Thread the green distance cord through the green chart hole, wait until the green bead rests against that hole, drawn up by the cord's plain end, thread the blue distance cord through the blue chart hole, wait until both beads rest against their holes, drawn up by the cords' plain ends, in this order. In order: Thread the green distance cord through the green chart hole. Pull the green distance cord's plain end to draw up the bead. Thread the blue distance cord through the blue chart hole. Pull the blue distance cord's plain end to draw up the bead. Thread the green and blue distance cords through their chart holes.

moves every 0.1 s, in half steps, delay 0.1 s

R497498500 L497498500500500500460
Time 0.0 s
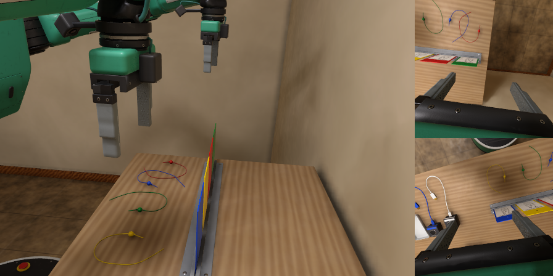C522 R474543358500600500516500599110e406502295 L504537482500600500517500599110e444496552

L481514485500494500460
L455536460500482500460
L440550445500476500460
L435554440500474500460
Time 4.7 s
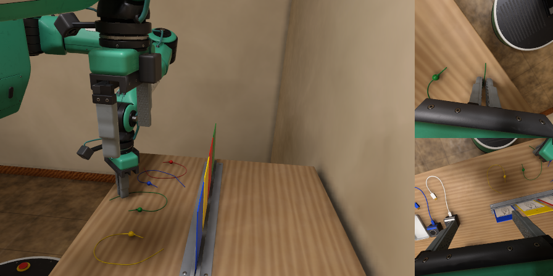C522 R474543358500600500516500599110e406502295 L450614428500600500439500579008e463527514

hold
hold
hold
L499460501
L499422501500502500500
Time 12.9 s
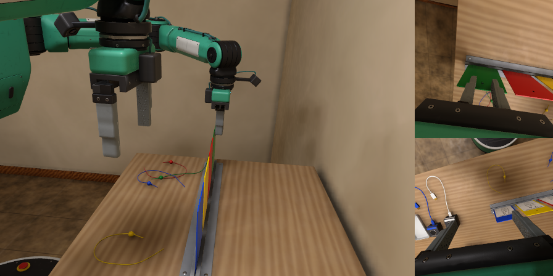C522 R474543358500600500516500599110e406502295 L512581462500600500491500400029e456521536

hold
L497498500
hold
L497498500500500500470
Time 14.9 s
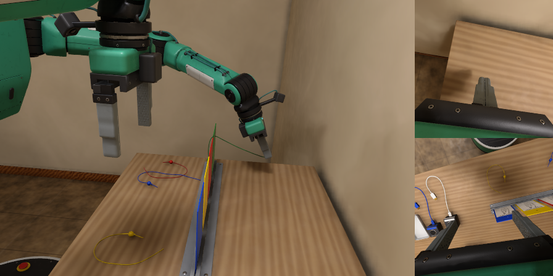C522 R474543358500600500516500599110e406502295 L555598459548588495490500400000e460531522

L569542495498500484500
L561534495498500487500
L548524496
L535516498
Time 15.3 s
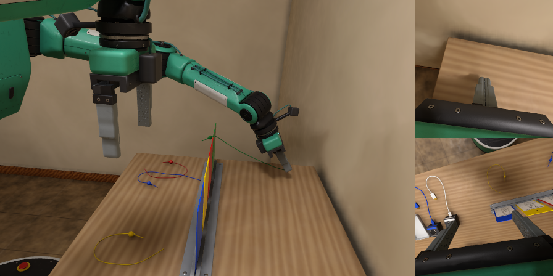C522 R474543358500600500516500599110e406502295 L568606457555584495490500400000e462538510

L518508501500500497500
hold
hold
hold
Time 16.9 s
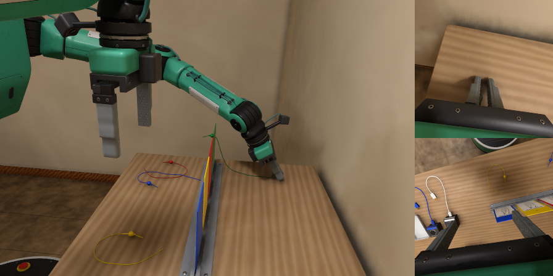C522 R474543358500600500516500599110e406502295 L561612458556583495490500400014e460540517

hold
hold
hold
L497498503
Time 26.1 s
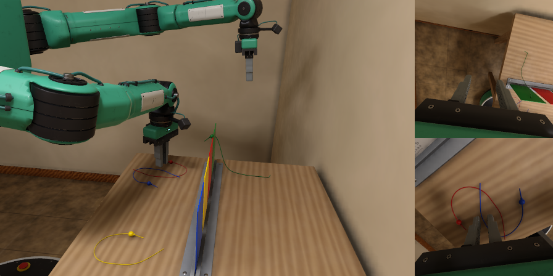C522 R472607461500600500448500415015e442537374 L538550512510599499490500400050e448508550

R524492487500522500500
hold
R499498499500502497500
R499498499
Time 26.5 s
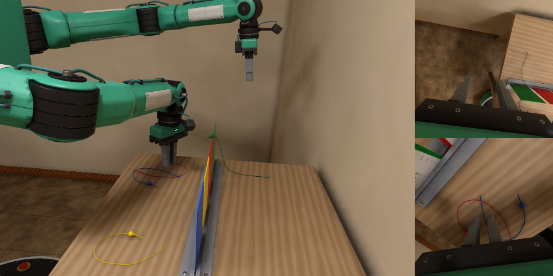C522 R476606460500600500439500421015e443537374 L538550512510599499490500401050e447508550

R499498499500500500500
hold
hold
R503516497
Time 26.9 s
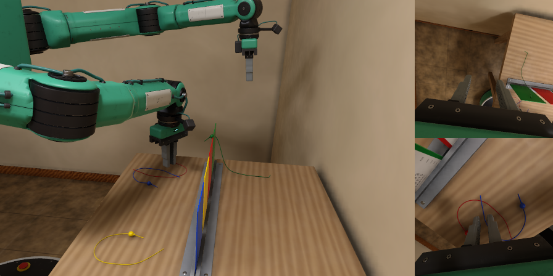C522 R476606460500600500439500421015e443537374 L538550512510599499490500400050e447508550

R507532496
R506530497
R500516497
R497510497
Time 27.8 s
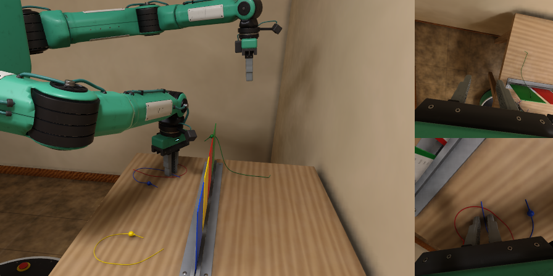C522 R477614459500600500439500421015e442541375 L538550512510599499490500400050e447508550

R499498499500500500497
hold
R499498499500500500497
hold
R496498499501500499497
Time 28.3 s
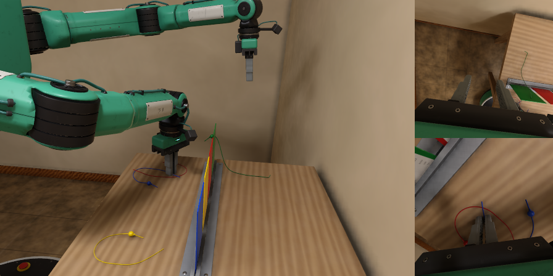C522 R477614460500600500439500421007e442541375 L538550512510599499490500400050e447508550

hold
R499498499
hold
hold
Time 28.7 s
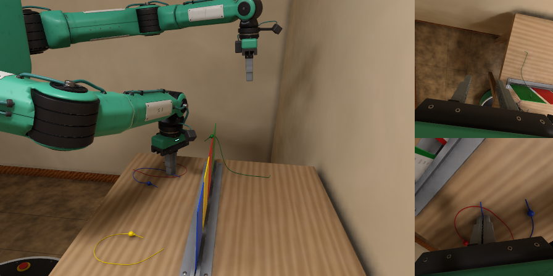C522 R477614460500600500439500421001e442541375 L538550512510599499490500401050e447508550

hold
R487472504
R473446510
R458436515
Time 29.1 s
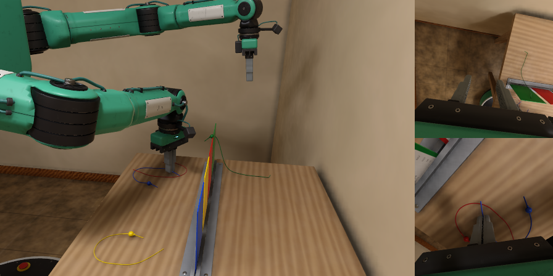C522 R475608461500600500439501421001e442538374 L538550512510599499490500401050e447508550

R444440515e506468497
R438440512499498501500
R439438508499496501500
R439436503500494500500
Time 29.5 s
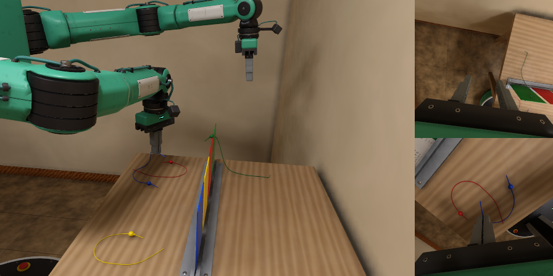C522 R462595464500600500440500420001e443531373 L538550512510599499490500400050e447508550

R443436495500492500500
R454436484500490500500
R466436475500488503500
R482434464500488503500e499462463
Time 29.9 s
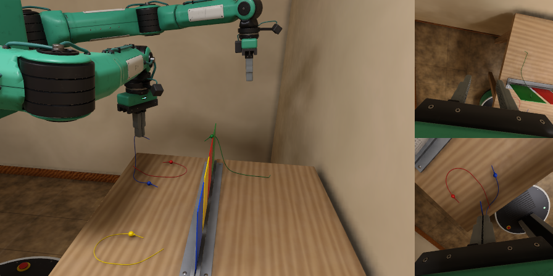C522 R453581461500600500447500415001e444525368 L538550512510599499490500401050e448508550

R498434453500488500500
R506434448500486500500
R506440448499486501500
R505460466
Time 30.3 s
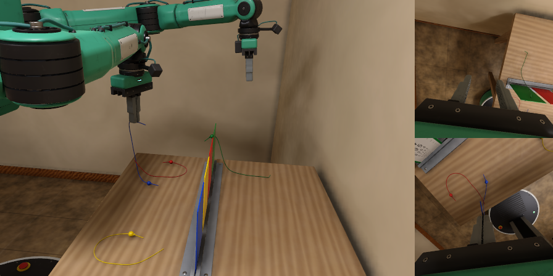C522 R454568450500600500455500411001e443517358 L538550512510599499490500401050e447507551

R501486487500498500500
R499498499
hold
hold
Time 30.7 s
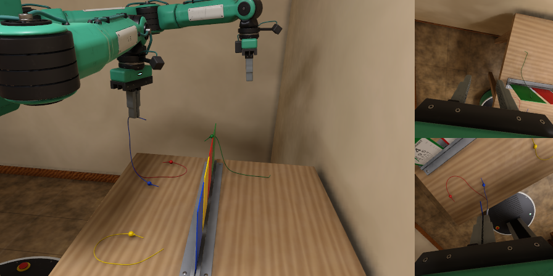C522 R454566449500600500456500410001e443516357 L538550513510599499490500400050e447507551

hold
hold
hold
hold
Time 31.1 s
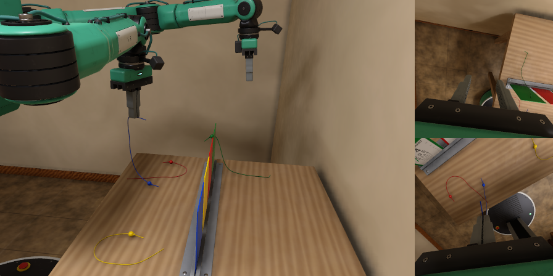C522 R454566449500600500456500410001e443516357 L538550512510599499490500401050e447507551

hold
hold
hold
R514470469500496500500
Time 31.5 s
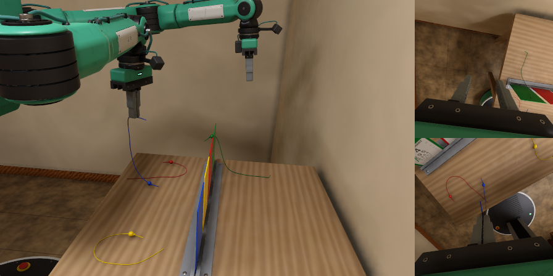C522 R454566449500600500456500410001e443516357 L538550512510599499490500401050e447507551

R531442439500492500500
R538436423501490501500
R541448420500488500500
R545466419500488500500
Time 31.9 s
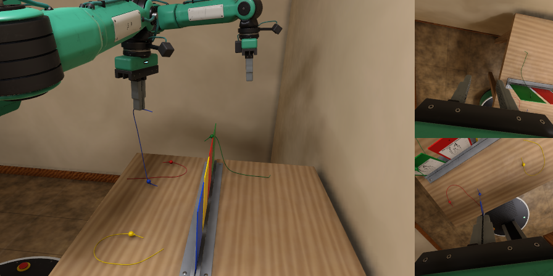C522 R462554434500600500463500407001e440511344 L538550512510599499490500401050e447507551

R548484416500488500500
R548494410500488500500e476498438
R545498404500488500500
R538502403500488500500
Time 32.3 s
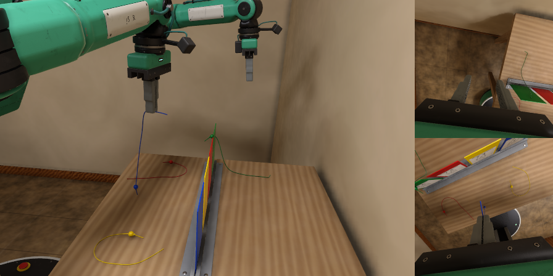C522 R473552415500600500472500404001e435510331 L538550512510599499490500400050e447507551

R531506402499488499500
R526508398499488499500
R521508395500488500500
R518510398500488500500e464506445
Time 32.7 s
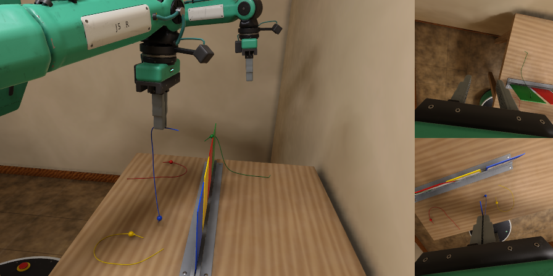C522 R480554393500600500481500402001e427513317 L538550512510599499490500401050e447507551

R517516405500488500500
R516536426500490500500
R515558447500492500500
R512580473499492499500
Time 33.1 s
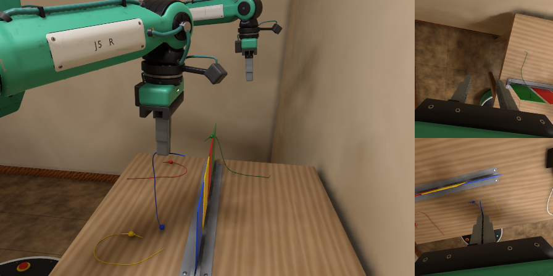C522 R484562377499600500488500401001e421517309 L538550512510599499490500400050e447508551

R510590490499494499500
R507584498e501534504
R504568499
R501536499
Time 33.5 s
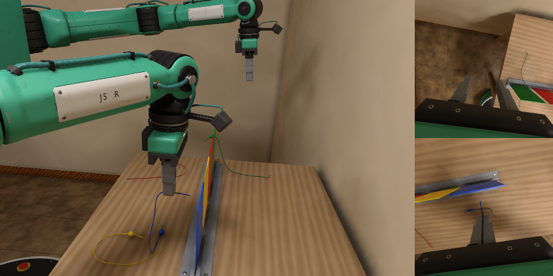C522 R486580376500600500491500400001e421525309 L538550512510599499490500401050e447508551

R500512500
R500498500
hold
hold
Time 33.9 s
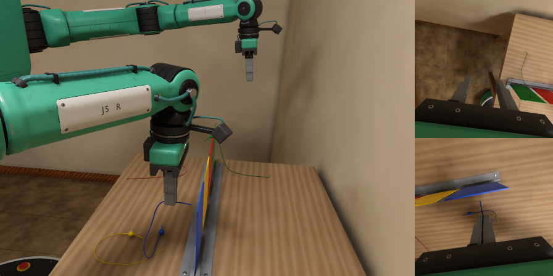C522 R487582376500600500491500400001e421526309 L538550512510599499490500401050e447508551

hold
hold
hold
hold
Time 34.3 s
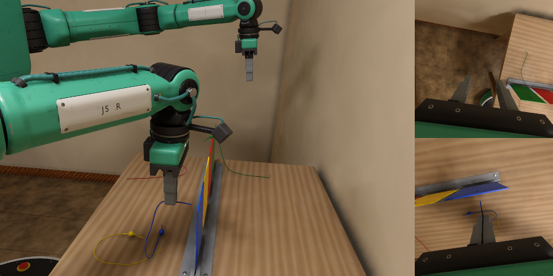C522 R487582376500600500491500400001e421526309 L538550512510599499490500400050e447508551

hold
R504496499
R511496500
R513496501
R511496500
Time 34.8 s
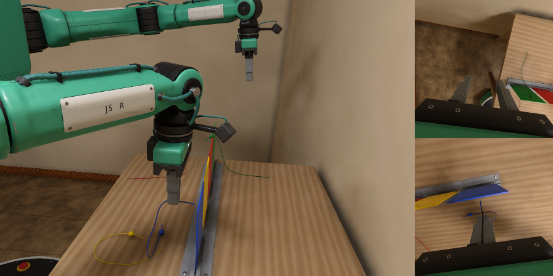C522 R489581376500600500491500400001e422526310 L538550512510599499490500401050e447508551

R511498497
R510500498
R511500497
R513500498
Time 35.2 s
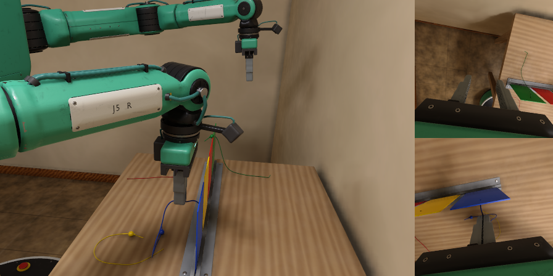C522 R492582376500600500491500400001e423526312 L538550512510599499490500401050e447508551

R516502498
R520504497
R518504495
R514504497
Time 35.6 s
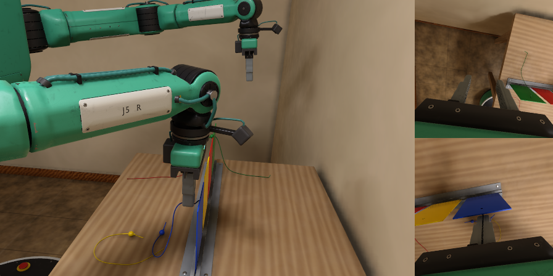C522 R496583375500600500491500400001e425526314 L538550512510599499490500401050e447508551

R507502498
hold
hold
R484496499
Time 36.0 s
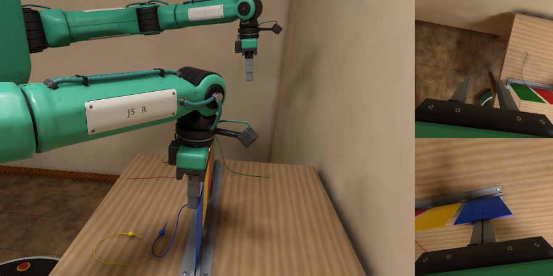C522 R497583375500600500491500400001e426526315 L538550512510599499490500401050e447508551

R472494501
R463494501
R463496501
R465496502
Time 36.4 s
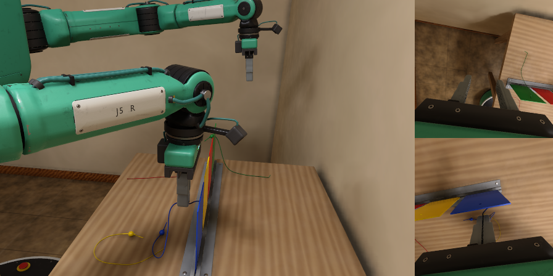C522 R491582376500600500491500400001e423527311 L538550512510599499490500401050e447508551

R468496502
R479496499
hold
hold
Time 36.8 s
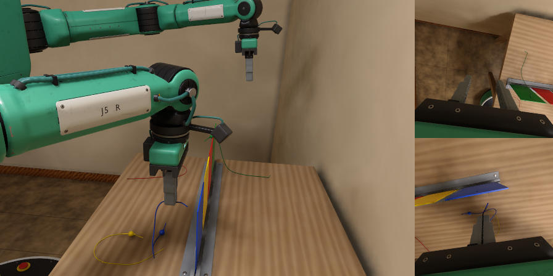C522 R487582376500600500491500400001e421527309 L538550512510599499490500400050e447508551

hold
R497498500
hold
hold
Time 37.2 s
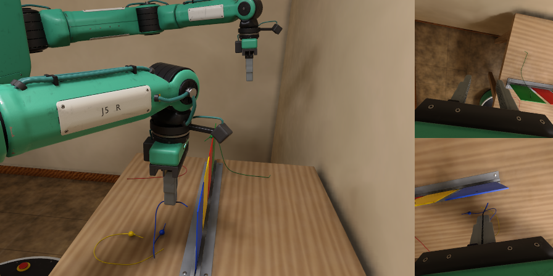C522 R487582376500600500491500400001e421527309 L538550512510599499490500401050e447508551

R500500500500490500500 L470500474500470500474
R501502499500482500500e503494503 L443504450500442503500
R500502500500480500500 L431504442500432503500e496500507
R501500499501480499500 L431504442500430503500e494494506
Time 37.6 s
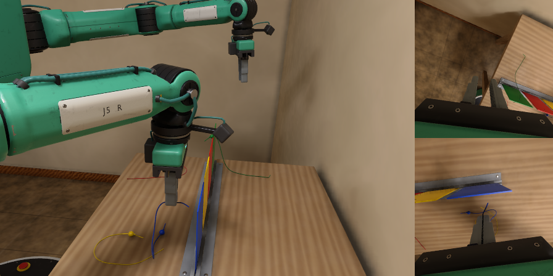C522 R487582376500600500501500400001e422525309 L528551504509600502524500403024e446508553

R500502500501480499500 L431506442499430501500
R501504499500480500500 L431506442499430501500
R503502500500480500500 L432504440497432503500
R500504500500480500500 L432506440497432503500
